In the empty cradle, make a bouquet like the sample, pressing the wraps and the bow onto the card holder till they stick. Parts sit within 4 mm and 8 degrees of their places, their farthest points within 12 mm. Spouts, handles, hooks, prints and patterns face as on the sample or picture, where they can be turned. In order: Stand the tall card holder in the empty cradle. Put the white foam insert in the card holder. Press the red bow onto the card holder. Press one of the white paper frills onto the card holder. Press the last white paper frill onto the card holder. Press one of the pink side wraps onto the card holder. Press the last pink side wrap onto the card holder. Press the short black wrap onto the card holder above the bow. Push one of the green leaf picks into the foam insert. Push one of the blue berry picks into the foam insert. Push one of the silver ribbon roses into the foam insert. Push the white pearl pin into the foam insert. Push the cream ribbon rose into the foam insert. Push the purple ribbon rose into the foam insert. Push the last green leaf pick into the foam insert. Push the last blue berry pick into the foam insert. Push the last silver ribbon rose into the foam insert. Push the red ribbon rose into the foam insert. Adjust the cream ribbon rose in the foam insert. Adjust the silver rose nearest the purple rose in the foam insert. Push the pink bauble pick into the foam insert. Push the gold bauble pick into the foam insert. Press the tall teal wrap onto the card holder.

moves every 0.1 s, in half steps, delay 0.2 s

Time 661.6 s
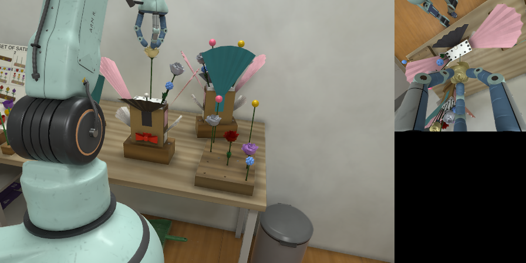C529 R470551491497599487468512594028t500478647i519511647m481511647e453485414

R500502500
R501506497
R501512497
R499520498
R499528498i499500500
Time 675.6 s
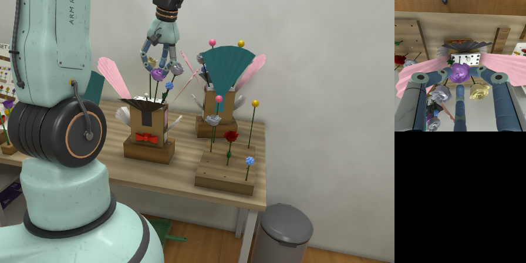C529 R478565471485598515427479565038t500473647i524514647m476513647e450473389

Rt500505498i493496498m507496498
Rt500501500i499500500m501499500
Rt500503500i496498499m504498499
Rt500499501i501501501m500500501
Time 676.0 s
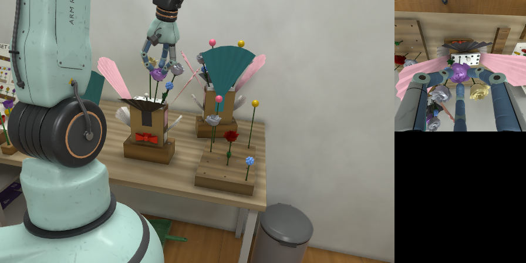C529 R478565471485598515427479565028t500478646i520511645m481511646e450473389

Rt500498501i502501501m498502501
Rt500498501
R500504500
R500508500
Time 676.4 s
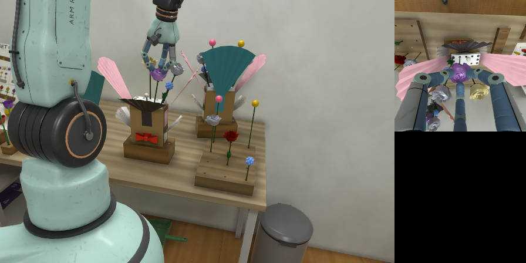C529 R478565471485598515427479565027t500478646i519511646m482511646e450473389

R499516503
R496524504i500500501m499500500
R496528504
R496530504
